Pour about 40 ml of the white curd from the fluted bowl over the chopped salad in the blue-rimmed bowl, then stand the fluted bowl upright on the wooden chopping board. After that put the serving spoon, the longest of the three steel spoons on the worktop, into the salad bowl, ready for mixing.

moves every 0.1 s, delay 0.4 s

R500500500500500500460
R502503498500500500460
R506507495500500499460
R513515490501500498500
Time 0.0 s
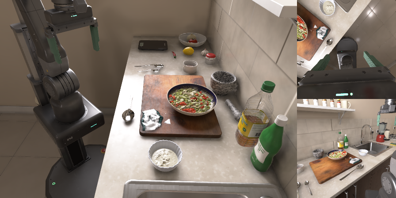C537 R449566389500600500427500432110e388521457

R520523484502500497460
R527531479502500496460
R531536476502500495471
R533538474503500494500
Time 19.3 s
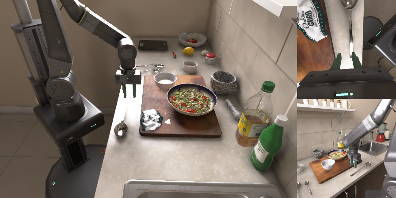C537 R478646445500600501400500503032e414521449

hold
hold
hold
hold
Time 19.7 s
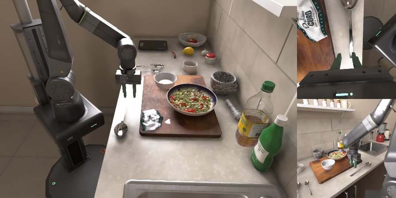C537 R478646445500600501400500503032e414521449

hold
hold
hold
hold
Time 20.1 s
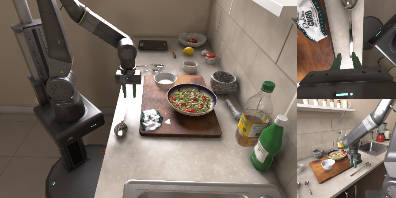C537 R478646445500600501400500503032e414521449

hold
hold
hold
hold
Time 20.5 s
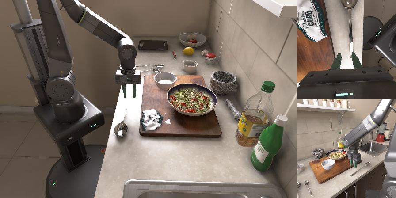C537 R478646445500600501400500503032e414521449

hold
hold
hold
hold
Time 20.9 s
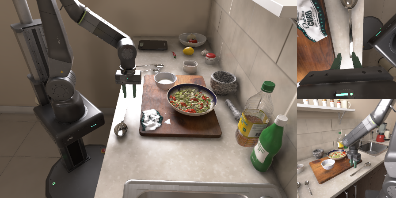C537 R478646445500600501400500503032e414521449

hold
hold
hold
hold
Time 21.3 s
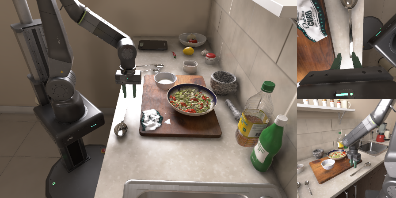C537 R478646445500600501400500503032e414521449

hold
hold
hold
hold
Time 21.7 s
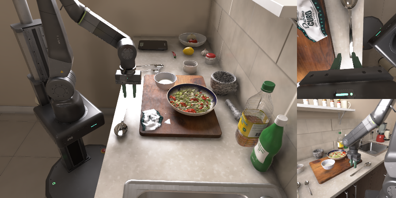C537 R478646445500600501400500503032e414521449

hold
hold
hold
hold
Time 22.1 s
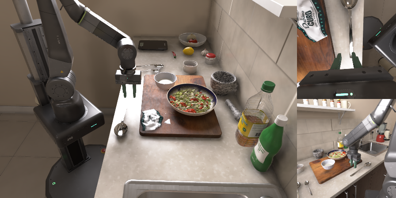C537 R478646445500600501400500503032e414521449

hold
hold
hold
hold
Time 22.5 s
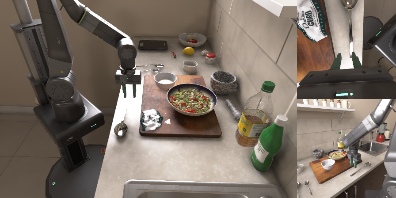C537 R478646445500600501400500503032e414521449

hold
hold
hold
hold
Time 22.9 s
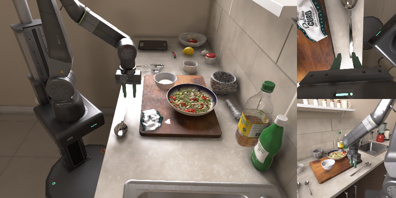C537 R478646445500600501400500503032e414521449

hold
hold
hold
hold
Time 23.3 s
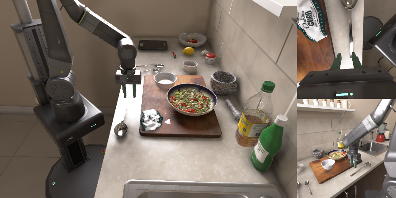C537 R478646445500600501400500503032e414521449

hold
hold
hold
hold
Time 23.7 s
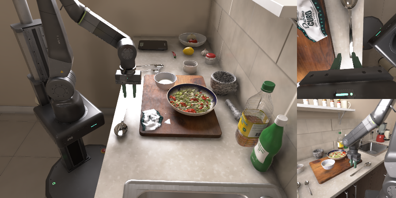C537 R478646445500600501400500503032e414521449

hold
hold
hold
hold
